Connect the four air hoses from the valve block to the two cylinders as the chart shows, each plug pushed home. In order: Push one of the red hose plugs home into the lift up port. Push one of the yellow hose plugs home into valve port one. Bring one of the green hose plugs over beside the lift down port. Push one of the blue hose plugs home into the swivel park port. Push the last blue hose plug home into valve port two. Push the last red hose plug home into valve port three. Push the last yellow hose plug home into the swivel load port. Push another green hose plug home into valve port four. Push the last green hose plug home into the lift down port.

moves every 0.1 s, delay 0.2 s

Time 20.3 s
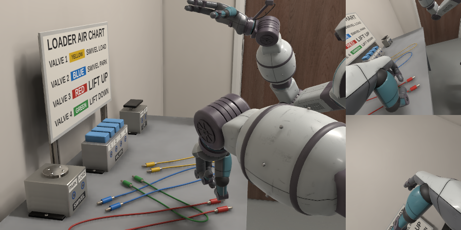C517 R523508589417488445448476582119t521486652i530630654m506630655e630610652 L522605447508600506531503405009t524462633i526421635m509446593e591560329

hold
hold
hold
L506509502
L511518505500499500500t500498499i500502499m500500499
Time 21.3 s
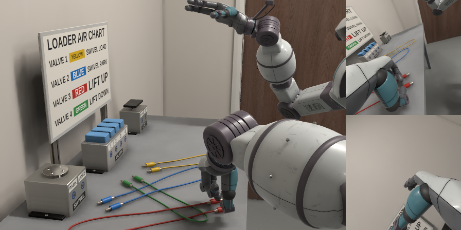C517 R523508589418488445448476582119t521486652i530630654m506630655e630610652 L526615449508600505534502406007t524461633i526422635m509446592e593561329

L501506496
L501503495
L502503495
L501505497t500501500
L500507499
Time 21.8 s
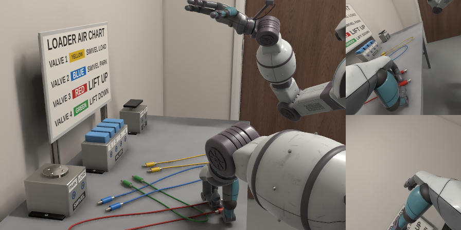C517 R523508589418488445448476582119t521486652i530630654m506630655e630610652 L527620447507600505534502406006t524460634i527423635m509446593e595562328

L500506500
hold
Li499499501
hold
hold
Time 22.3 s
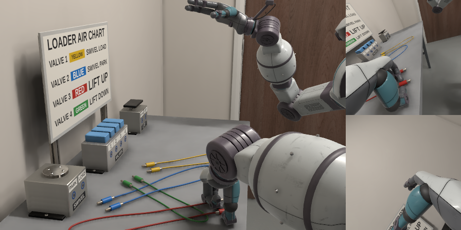C517 R524508589418488445448476582119t521486652i530630654m506630655e630610652 L527621447507600505534502406006t524461632i527423635m509446593e596563328

L500504499t499501502
L500503499t500500501i500501501
Lt500496501i501504501
hold
Li501505500
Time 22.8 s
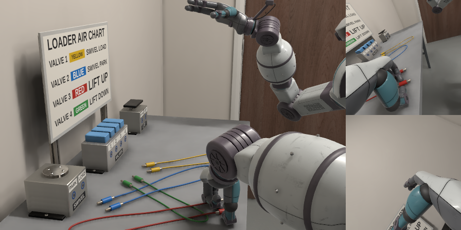C517 R524508589418488445448476582119t521486652i530630654m506630655e630610652 L527620447507600505534502406006t524460633i526423635m509446593e596563328

Lt500497500i500505500
Li499500500
Lt500501500i500501500
Lt500498498i500503498m500500497
Lt501496498i501506498m500501496
Li501506498
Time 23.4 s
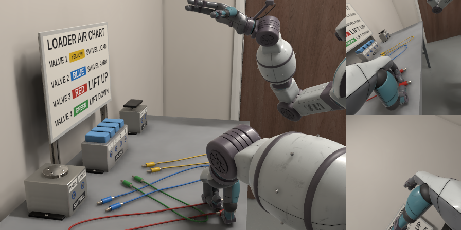C517 R524508589418488445448476582119t521486652i530630654m506630655e630610652 L527621446507600505534502406000t524456633i527427635m509446593e596563328

L500502500t501495498m500500496
L500498500t501494498i501505498m500500496
L500494500m500500496
L500488500i501506498m500500496
L500485500
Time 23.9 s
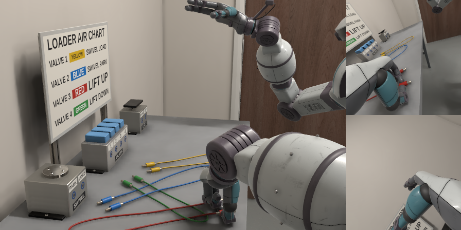C517 R523508589417488445448476582119t521486652i530630654m506630655e630610652 L527620446507600505534502406000t524456632i527429635m509446587e596563328

L500483500m500500496
L500482500
L500482501t500494498i501506497m500499497
L500486501
L500492500
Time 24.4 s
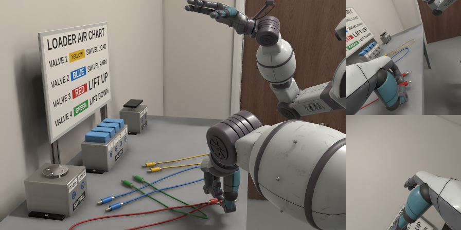C517 R523508589418488445448476582119t521486652i530630654m506630655e630610652 L527613446507600505534502406000t524456632i527429635m509446581e596562328

Lm500499499
hold
L500500500
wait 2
L499495506499503500500t502488495i502512494m500500501
Re500499500 L497489515499508501500t503481491i504518490e478491509
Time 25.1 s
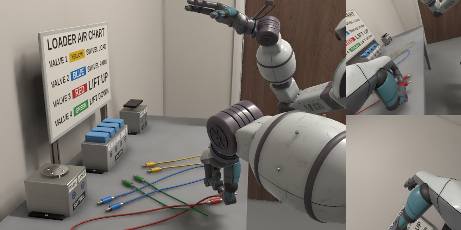C517 R523508589418488445448476582119t521486652i530630654m506630655e630610652 L527609446507600505534502406000t524456632i527429635m509444579e595561328

L496483524498513503500t503481490i504518489
L495480529498516505500t503481490i504519489m500500499
L496482532498518506500t503481490
L496486531499518507500
L496490530499517509500
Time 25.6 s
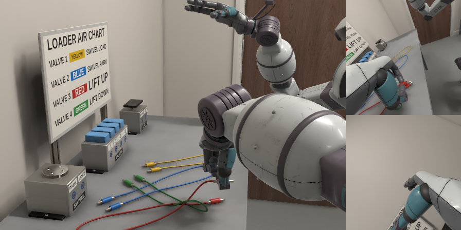C517 R523508589417488445449477582119t521486652i530630654m506630655e630610652 L525603455504600501518501402000t524455632i527430635m509444580e584557333

L497493528500516511500e475490518
L498495527501516512500
L498496526501516512500
L498499524501515512500
L497500524501515512500
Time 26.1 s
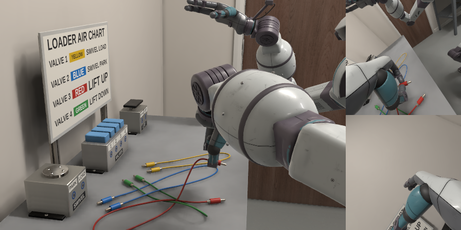C517 R523508589417488445449476582119t521486652i530630654m506630655e631610652 L523597470487599501487499401000t524455632i527430635m509444579e568552342

L498502523501515512500
L498502522502515512500
L498502522502515512500e486497512
L498502522501516512500
L498502521501516512500
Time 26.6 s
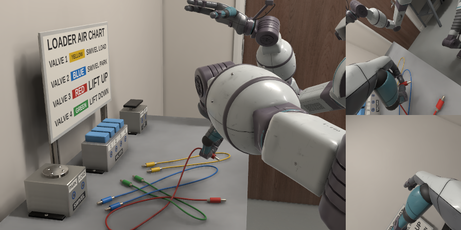C517 R523508589417488445449477582119t521486652i530630654m506630655e631610652 L521597483467594508461495408000t524455632i527430635m509444579e558551349

L497502521501516511500
L497503521500516510500
L497503522500517510500
L497502523499517510500
L497502523498517509500e481496522
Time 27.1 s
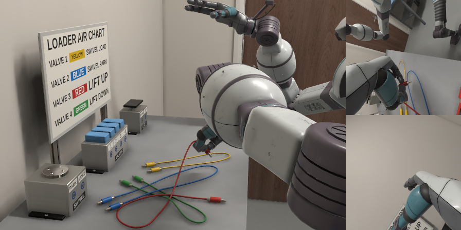C517 R523508589417488445448476582119t521486652i530630654m506630655e630610652 L519598495453586521438485423000t524455632i527430635m509444579e550551357

L496502523496517508500
L495502524495517507500
L496502525494518506500
L495502526493517506500
L495502527492517505500
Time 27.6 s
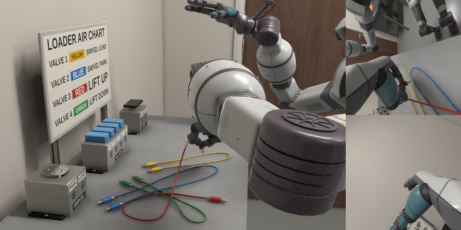C517 R523508589417488445449476582119t521486652i530630654m506630655e630610652 L516599507449579533421471446000t524455632i527430635m509444579e539550369

L495502528491517506500
L495502528492516506500e480488543
L495502528492516506500
L495501528492516507500
L495501529492516507500
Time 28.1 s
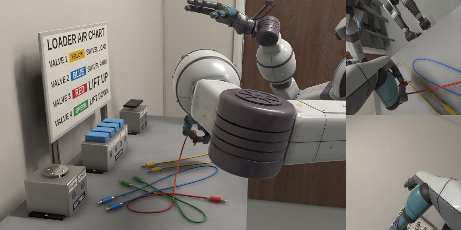C517 R523508589417488445449477582119t521486652i530630654m506630655e630610652 L514600522452579537412457478000t524455632i527430635m509444579e528546390

L496501522494512506500
L498501511497506503500
hold
hold
hold
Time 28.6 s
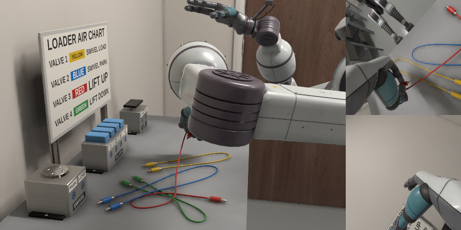C517 R523508590417488445449477582119t521486652i530630654m506630655e630610652 L511601534453579539415448504000t524455632i527430635m509444579e521543408

L500500500
L500500503499501501500
L498501514496507503500
L496502525493513505500
L494503533491516506500e491488549
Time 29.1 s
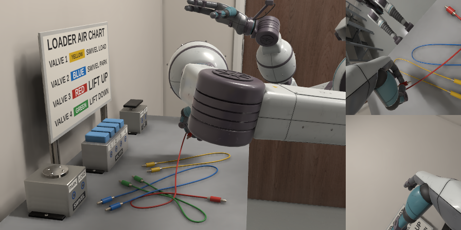C517 R523508589417488445448476582119t521486652i530630654m506630655e631610652 L511601534453579539415447504000t524455632i527430635m509444579e521543408

L494502536490516506500e494487552
L494501536489515505500e496489557
L494501535489515504500e499489556
L494502534489516503500
L493501535489516502500
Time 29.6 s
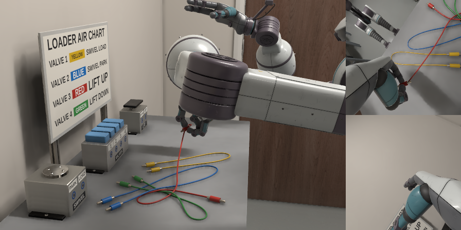C517 R523508589417488445449477582119t521486652i530630654m506630655e630610652 L508602550457581539425444534000t524455632i527430635m509444579e518538432

L493501535490517501500
L493501533491517501500
L493502532493518500500
L493501532495518500500
L493502533496518499500
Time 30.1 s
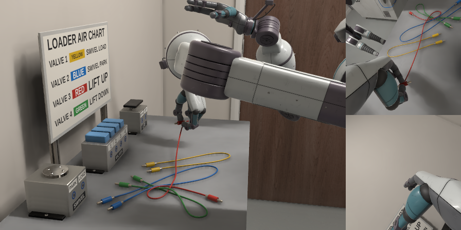C517 R523508589417488445449477582119t521486652i530630654m506630655e630610653 L505603567467588534441452565000t524455633i527430635m509444579e519536460

L492502533497519499500
L492502533498519499500
L491503532500519499500
L489504533501519498500
L485507531501519498500
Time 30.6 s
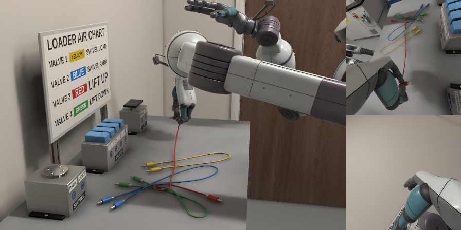C517 R523508589417488445449477582119t521486652i530630654m506630655e630610653 L502604584482591536465460585000t524455633i527430635m509444579e524539481

L480510527502518499500
L475512522503516500500
L470513514502511501500
L469512508502506501500
L472508505
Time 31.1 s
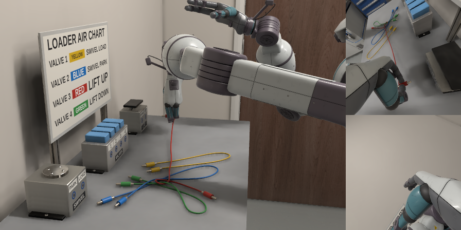C517 R523508589417488445449477582119t521486652i530630654m506630655e630610653 L494608599499591541493459591000t524455633i527430635m509444579e530545497

L479503504
L489500502
hold
hold
hold
